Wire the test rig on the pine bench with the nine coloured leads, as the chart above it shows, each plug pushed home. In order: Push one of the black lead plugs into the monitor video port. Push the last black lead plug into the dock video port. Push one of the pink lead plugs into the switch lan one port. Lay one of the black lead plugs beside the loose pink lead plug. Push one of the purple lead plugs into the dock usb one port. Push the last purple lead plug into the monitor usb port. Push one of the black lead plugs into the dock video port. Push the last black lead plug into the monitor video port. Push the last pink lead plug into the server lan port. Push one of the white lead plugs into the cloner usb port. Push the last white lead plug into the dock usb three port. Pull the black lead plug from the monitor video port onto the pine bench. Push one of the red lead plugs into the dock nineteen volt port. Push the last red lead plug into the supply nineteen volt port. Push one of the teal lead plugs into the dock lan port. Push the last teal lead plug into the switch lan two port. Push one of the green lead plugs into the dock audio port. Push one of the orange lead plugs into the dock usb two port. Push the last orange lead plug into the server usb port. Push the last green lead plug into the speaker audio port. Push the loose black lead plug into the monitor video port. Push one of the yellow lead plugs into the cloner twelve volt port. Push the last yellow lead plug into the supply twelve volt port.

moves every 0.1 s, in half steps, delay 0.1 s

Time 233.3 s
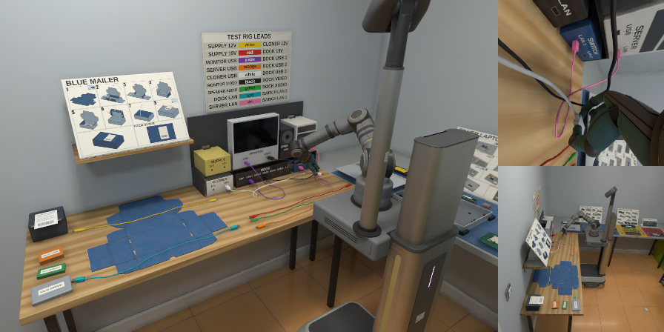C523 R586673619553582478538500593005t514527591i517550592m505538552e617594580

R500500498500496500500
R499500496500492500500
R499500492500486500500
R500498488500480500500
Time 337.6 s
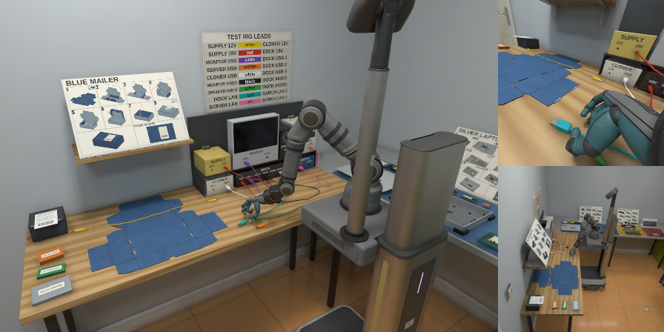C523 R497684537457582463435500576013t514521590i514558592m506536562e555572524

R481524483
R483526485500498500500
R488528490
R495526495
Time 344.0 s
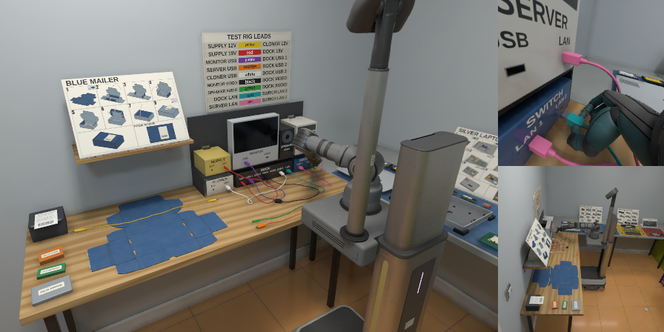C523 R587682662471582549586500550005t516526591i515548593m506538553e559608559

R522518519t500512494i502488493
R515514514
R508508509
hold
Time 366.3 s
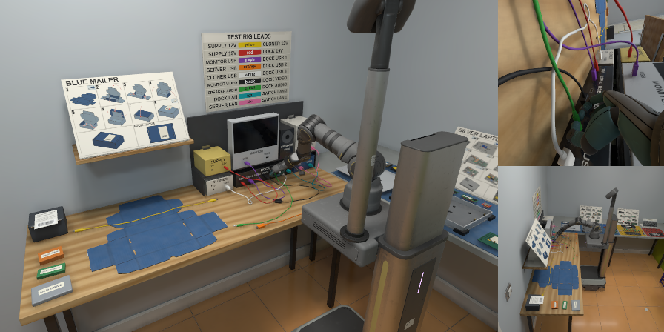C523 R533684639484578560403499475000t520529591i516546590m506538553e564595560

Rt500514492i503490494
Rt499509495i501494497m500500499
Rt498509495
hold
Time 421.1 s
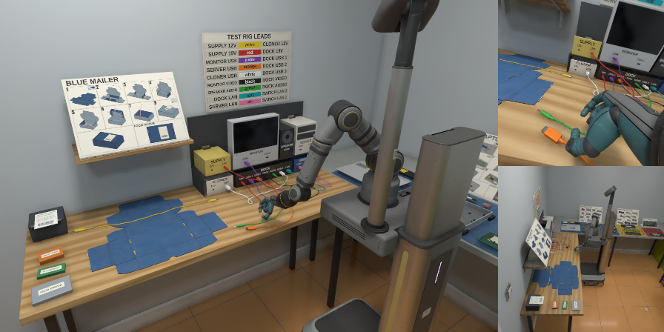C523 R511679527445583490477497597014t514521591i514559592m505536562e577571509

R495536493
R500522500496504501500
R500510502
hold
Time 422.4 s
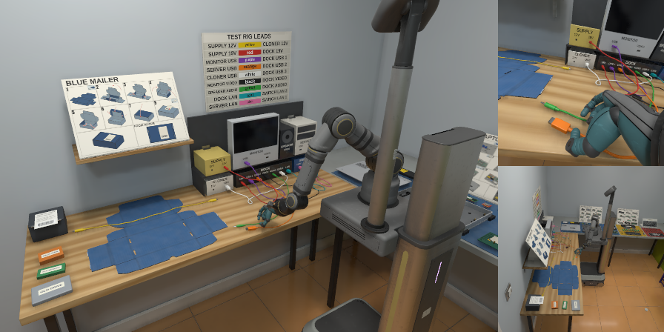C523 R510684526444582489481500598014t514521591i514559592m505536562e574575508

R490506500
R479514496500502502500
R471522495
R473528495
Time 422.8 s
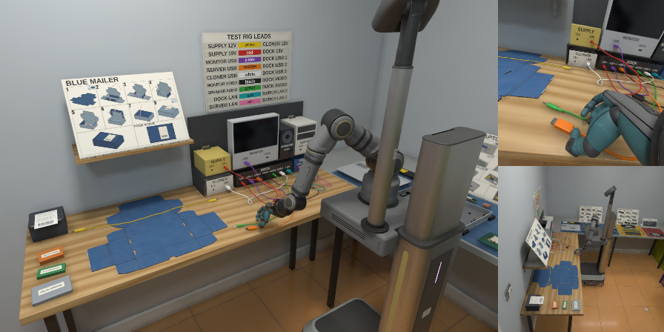C523 R507686525443582490482500598014t514521591i514559592m505536562e572578508

R479528498
R490528500500500500500
R496520501
R498514500
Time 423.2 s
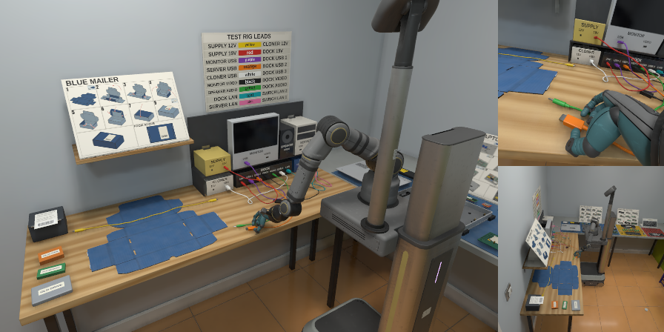C523 R504691525443582490482500598014t514521591i514559592m505536562e569583507

R500508500
hold
hold
hold
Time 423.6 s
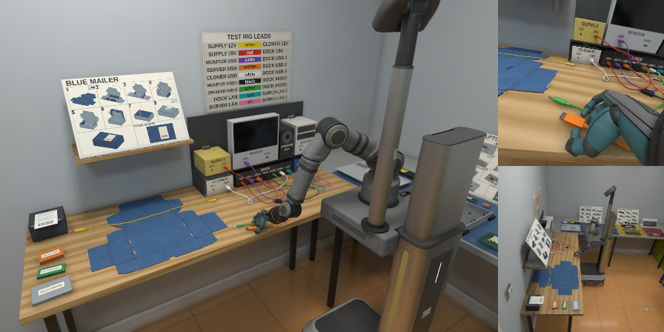C523 R504691525443582490482500598014t514521590i514559591m505536562e569583507

hold
R500504502t500502500i500497500
Rt500505500i500495500
hold
Ri501495500
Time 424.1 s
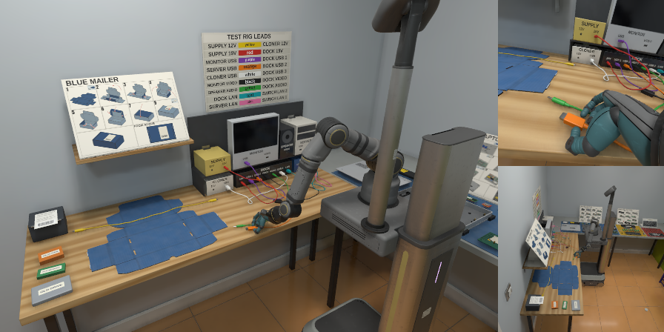C523 R504691525443582490482500598010t515524590i514556591m505536562e569583507

Ri501495500
hold
Rt499502500i500495500
Rt499498500i499500500
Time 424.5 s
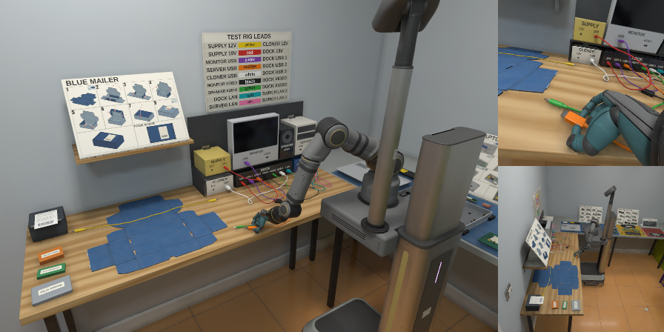C523 R504691525443582490482500598006t515525590i515552592m505536562e569583507

Rt500507497i501492496m500500499
Rt501515492i503485491m500500497
R502500500t502521489i504480487
R502486500m500500497
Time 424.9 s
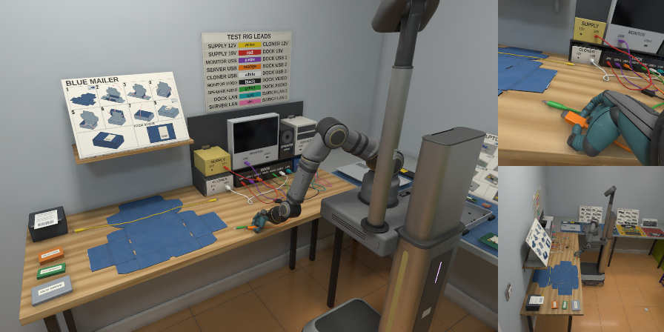C523 R503691525443582490482499598005t515527590i515551591m505537560e569583507

R503466504500502500500m500500497
R511444518500506500500t502519489i504481488e527456503
R520428535500510500500t502515492i503485491m500500497
R533418557500514500500t501511495i502488494
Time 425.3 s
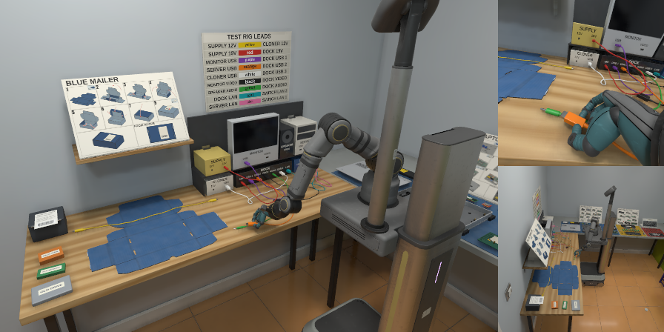C523 R505683527443582492485500599004t515527591i515551592m505537556e573577508

R540410574500518500500m500500498
R548408587500522500500t501513493i503487492m500500498
R551410592500524500500t501515491i502485490
R558422595500526500500t502517490i503483488m500501498
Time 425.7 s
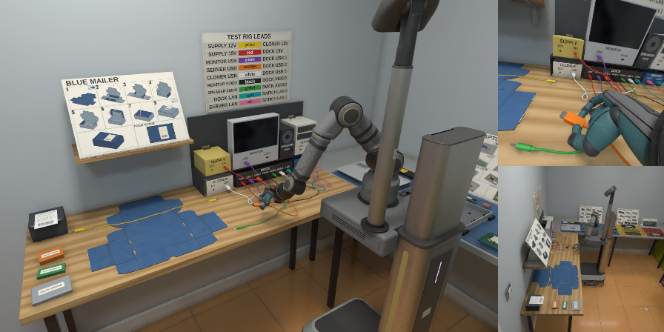C523 R513667541442582498497500600004t515526591i515550592m505537554e584564514

R561432603500528500500t502519488i504482487
R568448608500530500500t502521487i504480486
R571462611500530500500
R575478613500532498500t502519488i504481487
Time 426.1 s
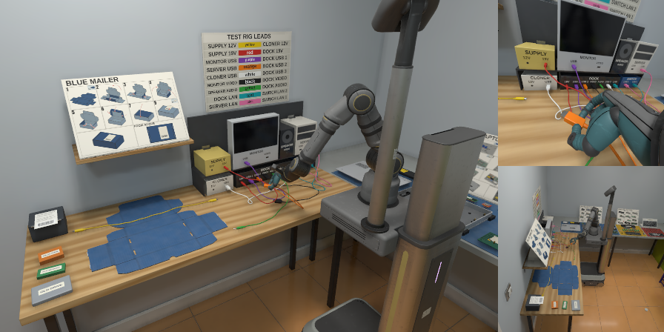C523 R524657560443581508514500599005t515527591i516550592m505538553e594557521

R577488612500532498500t501517490i503483488
R579496612500532500500t501513493i502486492m500501499
R579498612502530500500t501510495i502490494
R579500614502532500500
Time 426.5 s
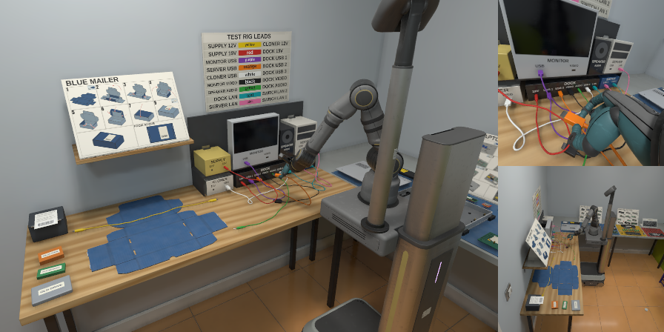C523 R538656580445582519532500595005t515527591i516550592m505538552e597555526

R579500614502532500500
R579500612500532500500e492506522
R579500612500530500500e488510522
R577498612500530500500i501489493m500499501
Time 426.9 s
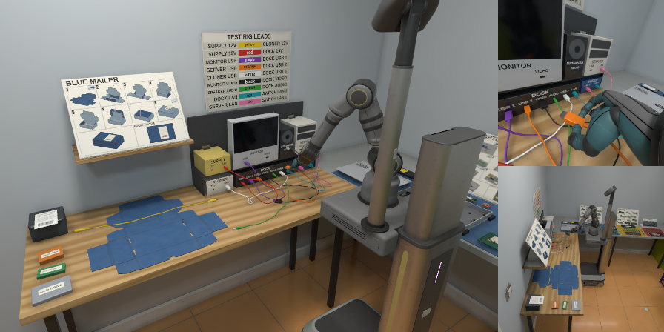C523 R551656600450582529550500587005t515527591i516551592m505539552e596556530

R577500614500532500500i501489494
R577498614500532500500i501490494
R579500612500532500500
R577500612502532500500t501512494i503488493
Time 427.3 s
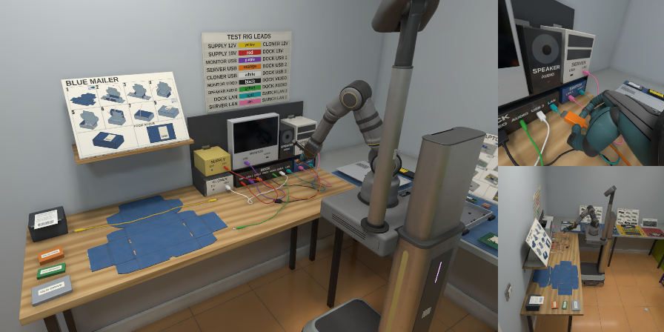C523 R565656620456582537565500576005t516526591i515550592m505538553e593559537

R573502613502532500500t501514492i503486491
R561504615500534500500t502516491i502484489
R549508613500534500500t503518490i499483488
R527510597500530500500t503520488i502481486
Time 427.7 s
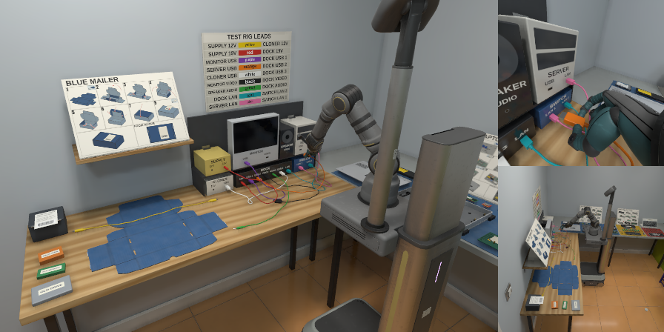C523 R577657640465582546579500561005t515526590i515550592m505538553e589565547

R512510577500524500500t503521487i504480485
R496506558500516500500i505480486
R490506545500510500500
R486504535
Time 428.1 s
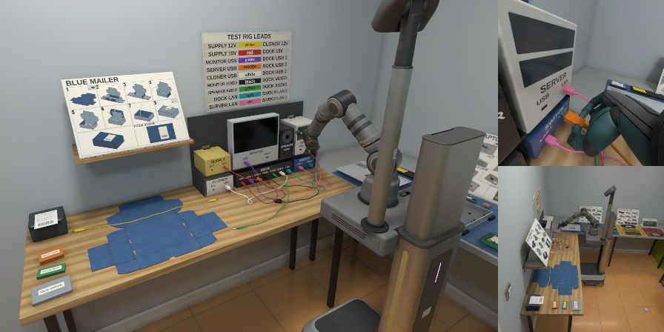C523 R578658652471582549586500551005t516526591i515550592m505538553e588571557

R486504527
R491502518t502518490i504483489
R495500509t501513493i503487492m500501499
Rt501510495i502490494
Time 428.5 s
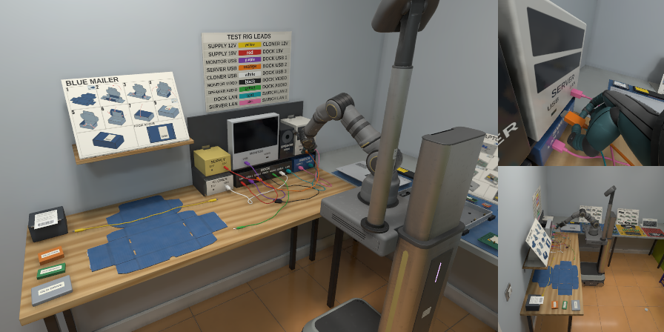C523 R576659656471582549586500550005t516526591i515550592m505538552e588574559

R500498502
hold
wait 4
R502500498
hold
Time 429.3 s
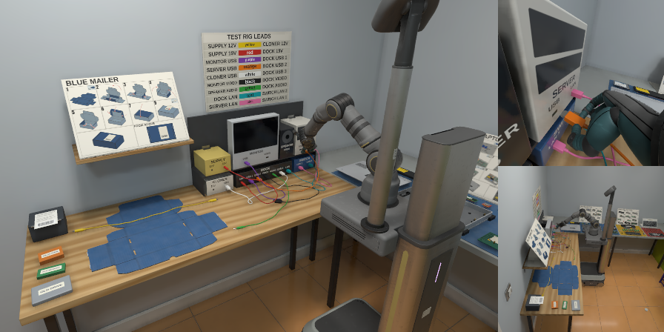C523 R576659656471582550586500550006t516526591i515550592m505539552e588574559

hold
hold
R498500502500496498500
R497500505498492498500
R495500507498490498500
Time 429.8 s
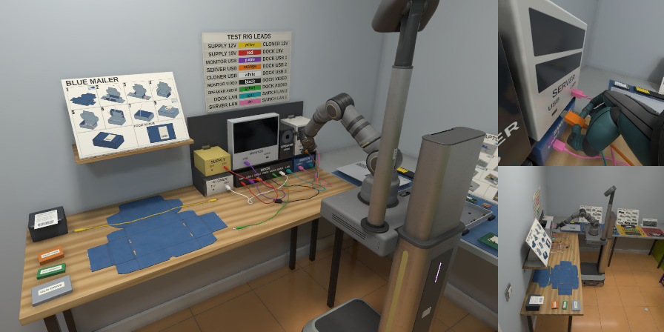C523 R576659656471582549585499552006t516526591i515550592m505539552e588574559

R495500509496490499500
R492500512498492498500
R492500514498494498500
R492500514
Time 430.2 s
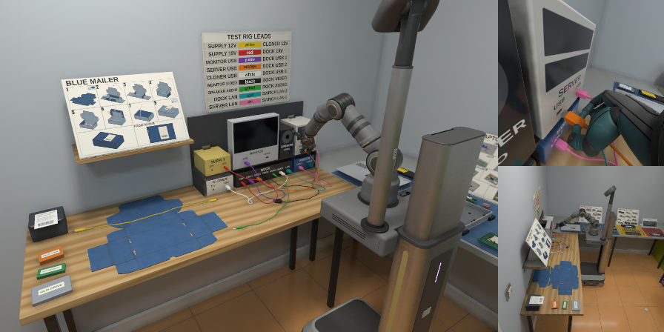C523 R574659658469583546583500556006t516526591i515550592m505539552e589574561

R494500513
hold
Rt501511495i502489494m500499501
R497498505t501513493i503487492
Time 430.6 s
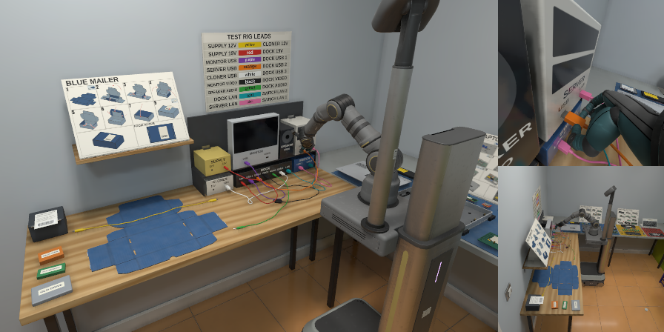C523 R574659659469584545582500557005t515526591i515550592m505538552e589575562

Rt501516492i503485491
Rt502518490i504484489
Rt502519489i504482487
Rt503521487i505480485
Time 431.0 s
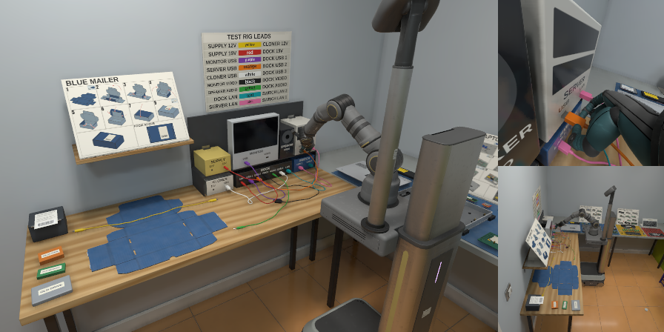C523 R574659659469584545582500557005t515526590i515550592m505538553e589575562

hold
R496500503500502500500
R497500505502504502500i505480486
R493498507502508502500
R492498510502508502500
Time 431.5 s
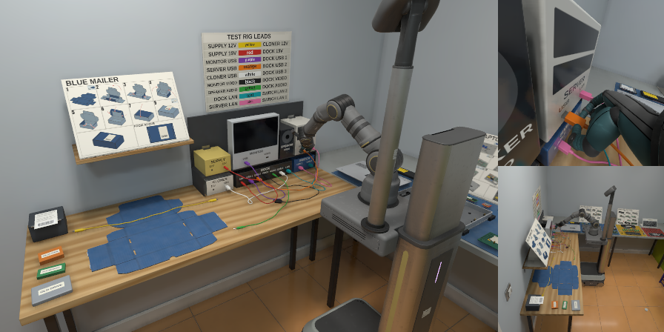C523 R574659659470583546583500555005t515527591i515550592m505538553e589575562

R490498512502510502500
R490498512503508504500
R488498514505508503500
R486498515504506501500
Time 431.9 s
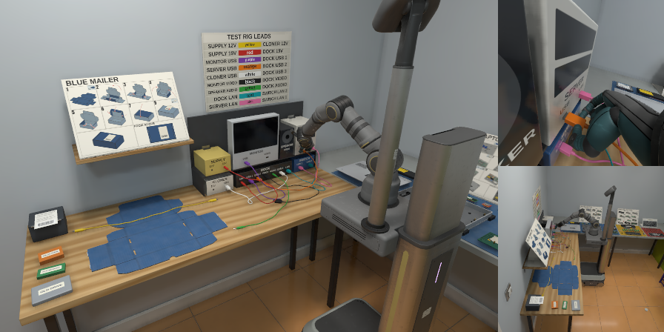C523 R573659660472582549586500550005t514527590i515551592m505538553e588577563

R487500517
R488500514502504502500
hold
hold
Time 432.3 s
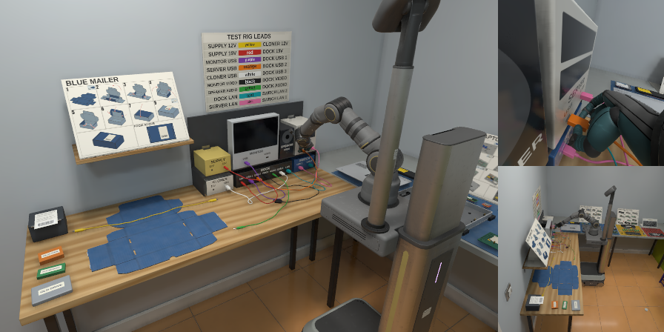C523 R572659662473581552588499548005t513527590i515551592m505538553e587578564

R495498505500500500500
hold
hold
R495500507
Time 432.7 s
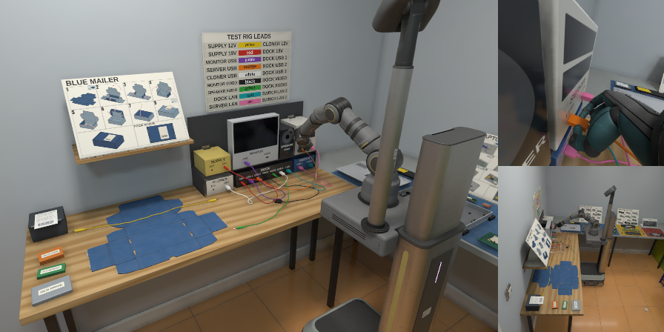C523 R572659662473581552588499547005t513527590i515551592m505538553e587579564

hold
R494500509
hold
R492500510
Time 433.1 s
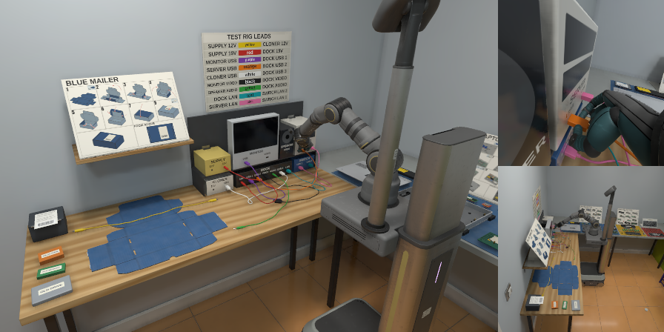C523 R572659662473581552588499547005t513527590i515551593m505538553e587579564

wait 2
R495500505
R496500503t505516491i504484489
R498500500t501506498i501494497
R500500498t500499500i500501500
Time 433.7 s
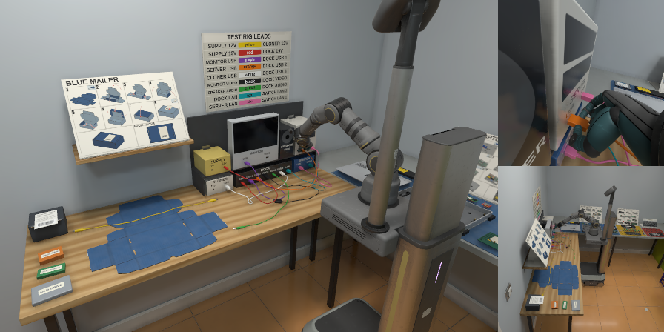C523 R572659662473581552588499547005t513527590i515551593m505538553e587578563

Rt500498500
Rt500497500i500502500
Rt500497500i500502500
Rt499494500i499506499m500500501
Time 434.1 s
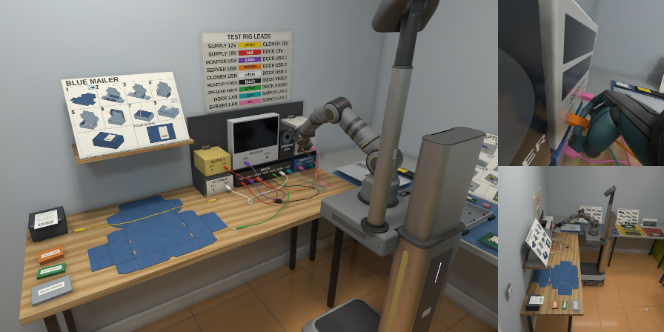C523 R572659661473581552588499547008t513525590i515553593m505538553e587578563

Rt500496500i499506499m500499505
Rt501498500m500500505
Ri500501499m500500505
R502496500i500499500m500500505
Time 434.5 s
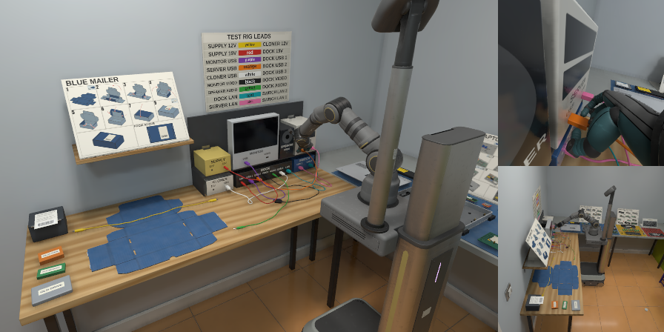C523 R572659661473581552588499547015t513521590i514559592m505537557e587578563

R503484495
R506468491t500502500i500498500m500500503e505478483
R508448478500496500500i500498499
R512436463500492500500t501507498i501493497m500500499
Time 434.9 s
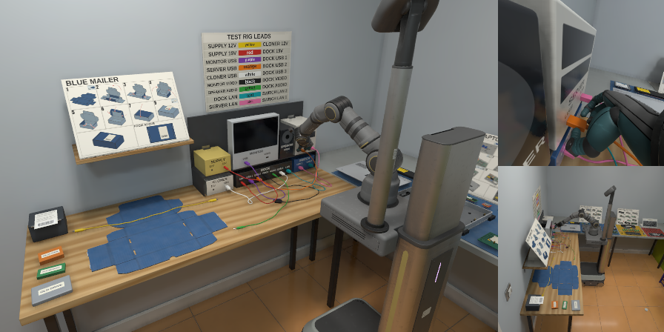C523 R572656660473581552588499547013t514522590i514557592m505537561e588575561

R513438435500484500500t501500500i500498500m500500501
R511450405500478500500t501505498i501495498m500500499
R503466382498472498500t500498501i500502502m500500501
R491476372498468498500
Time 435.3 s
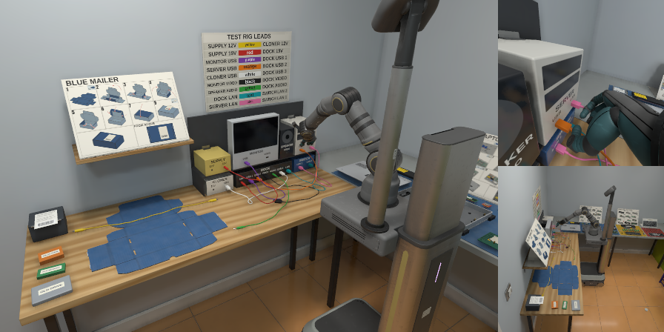C523 R574645648467581549583499556007t515526589i515553590m505537561e595562548

R468484376498466498500
R446490382498466500500
R427496389498466500500
R418500395498466500500
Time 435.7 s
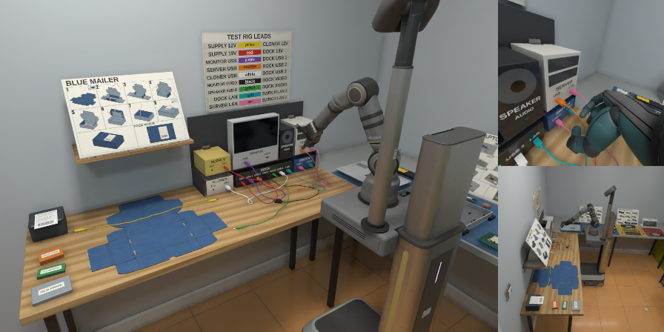C523 R568642626459581541570499572010t514524590i515555592m505537562e604554537

R413502398500466500500
R411502400500466500500
R411504398498466500500
R413506398498466498500
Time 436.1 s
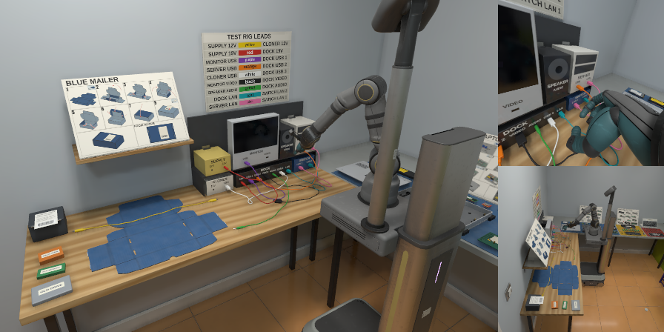C523 R552643607451581532554499584010t514524590i515555592m505537562e606553532

R417512397498464498500
R419516397500464500500
R423524396498464500500
R425530396498466500500
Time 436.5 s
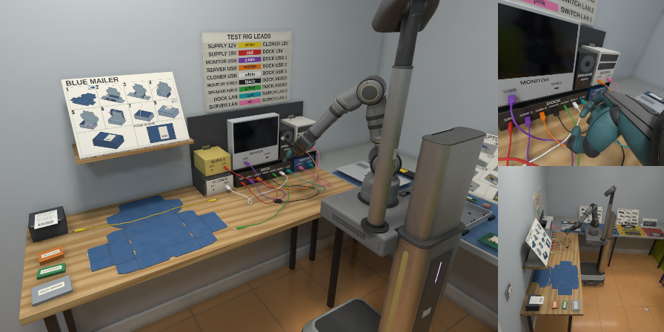C523 R537645588446582521534499594010t514523590i515555592m505537562e604553529

R428536395498466500500e462512480
R430540395500466500500
R432544394500466500500
R433544396498466500500
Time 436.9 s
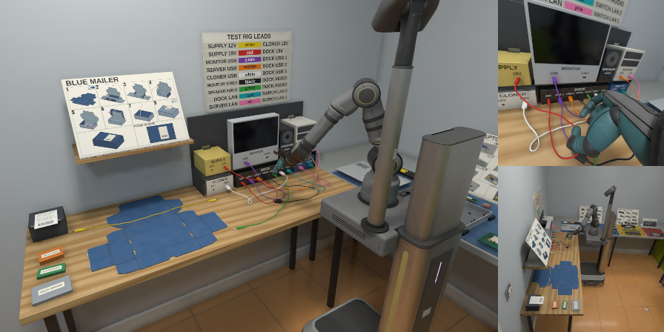C523 R522652566443582508512499599010t514523590i515555592m505537562e597555526

R432546394498466500500
R432546394498466500500
R435548396500466500500
R435552400498466500500
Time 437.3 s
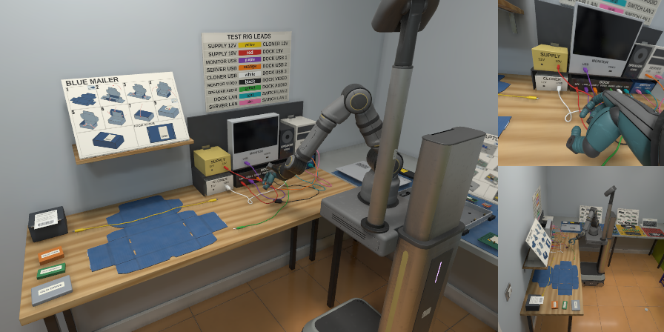C523 R511660549443582497494500600010t514523590i515555592m505537562e587561522

R437566408498466500500
R441580419498468500500
R450584438500472502500
R462578456500476502500
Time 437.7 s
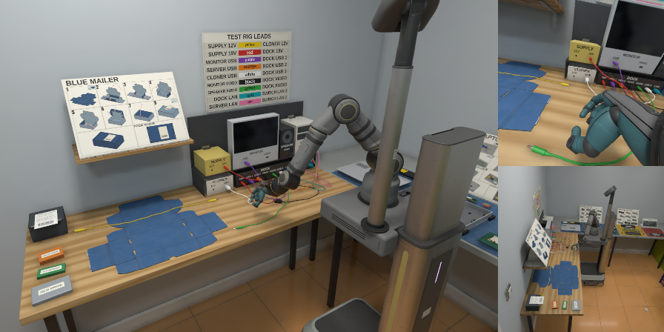C523 R500672533445582485474500597010t514523590i515555592m505537562e576571519

R477562476498484502500
R490546490498490500500
R498524500
R500510502
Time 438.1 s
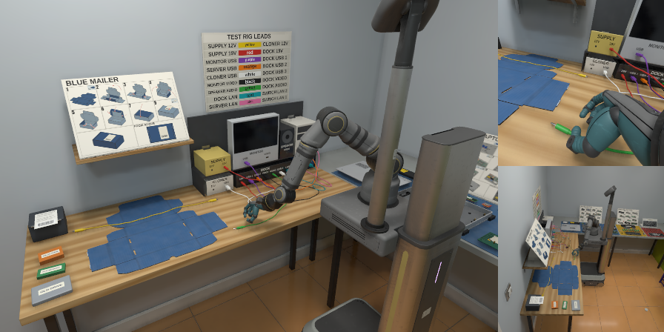C523 R496683528446582480465500594010t514523590i515555592m505537562e570578519

hold
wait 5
R503498504
hold
hold
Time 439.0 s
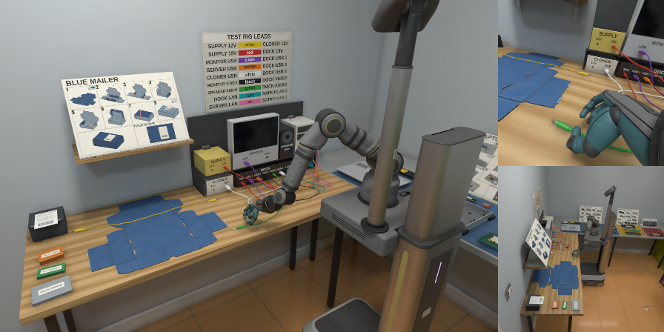C523 R496684528446582480465500594010t514523590i515555592m505537562e570578519

hold
R489506498
R479514494500502500500
R472524491500504500500
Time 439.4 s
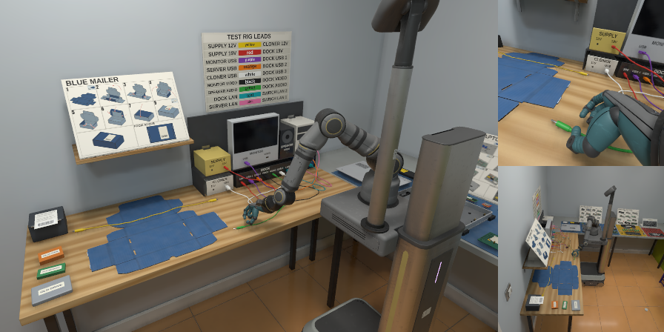C523 R495685528446582480465500594010t514523590i515555592m505537562e569579519

R474528492
R483528495e483532487
R489526498500502502500
R496520501
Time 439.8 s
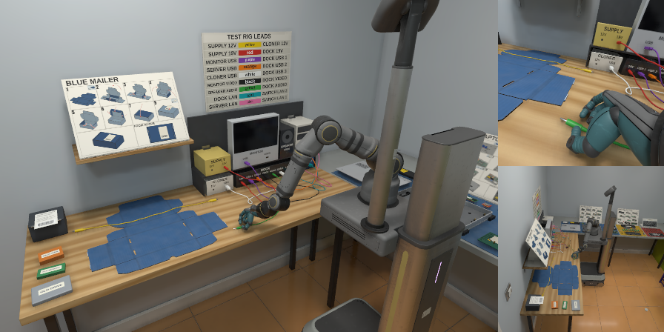C523 R491690526446582481467500594010t514523590i515555592m505537562e566585517

R498514500
hold
hold
Ri499500500
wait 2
R502506502i499501500
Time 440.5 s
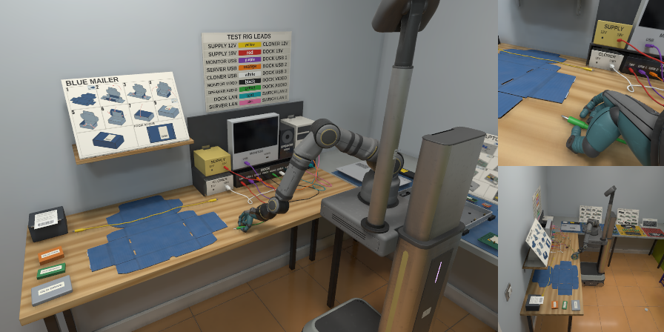C523 R490691526445582481467499594010t515524590i515555591m505537562e565587516

Rt500502501i500498501
Rt500505501i501496501
hold
Rt499504500i500495500
Ri500495500
Ri500495500
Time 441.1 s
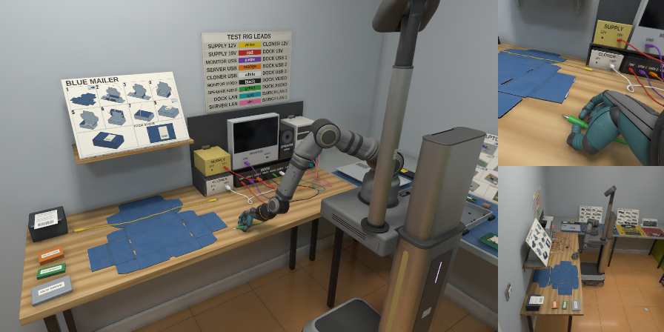C523 R490691526445582482467499594004t516527591i515551591m505537562e565587516

Rt499497500i501495500
Ri500497500
Rt500507497i501494497m500500499
Rt500516492i502488492m500500497
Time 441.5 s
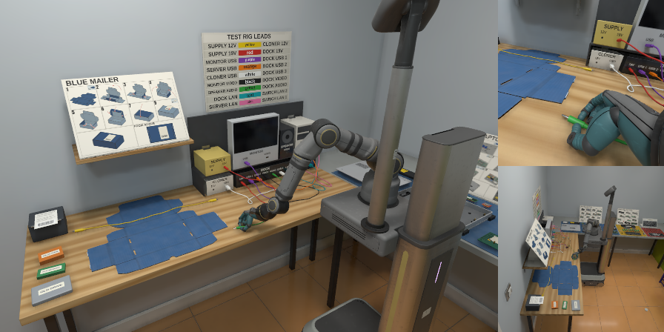C523 R490691527445582482467499595003t516526590i516546591m505537562e565587516

R502502500t502522487i504484487
R502488502t502520488i504484488m500500497
R507472505500504498500t502521487i504482487m500500497
R524456518500508500500t502519489i504484489
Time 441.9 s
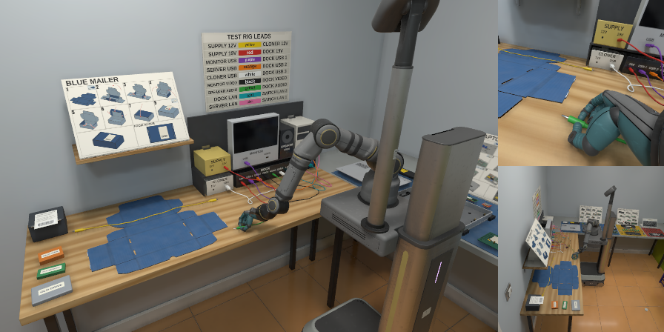C523 R490691526446582481467500594000t516529590i516546591m505537559e566585516

R545450535500514500500t501515492i503487491m500500497
R569454557500520500500t501510495i502490494
R586460570500524500500t501511494i502489493m500500498
R598464580500528500500t501513492i503487491m500500498
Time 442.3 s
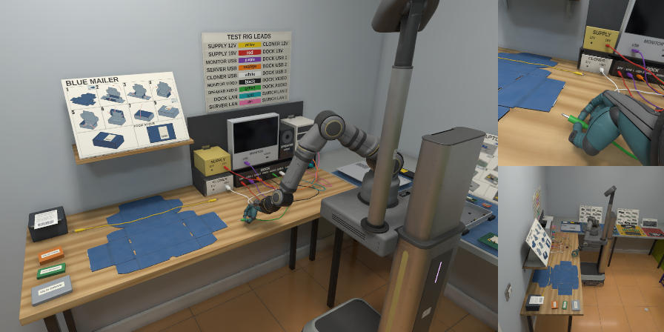C523 R499682533444582486476500597000t515530590i516546592m505537555e572576519

R602464581500530500500t502515491i503486490m500500498
R602464583500532500500t502517489i503484488
R602464583500532500500t502519488i504483487m500501499
R601468586500532500500t503520487i505482486m500501499
